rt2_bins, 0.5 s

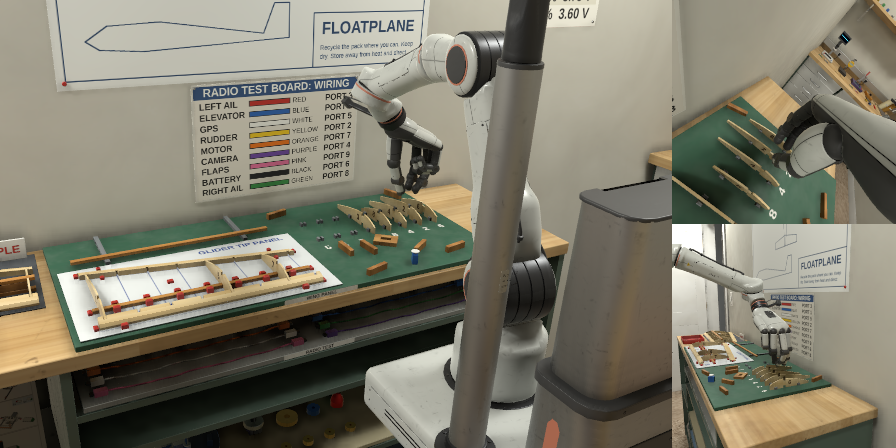R 640 -195 98, 0 -2 -100, 16 -99 2, 15, tips 21 48 177, 34 85 178, 8 85 178, -14 57 94, -30 55 85. Camera -654 720 669, 80 -45 -40, -47 -88 4

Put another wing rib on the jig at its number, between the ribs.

0 141 89 110 127 129 101 226 128 128 128 128 128 128 128 128 128 128 128 128 128 128 128
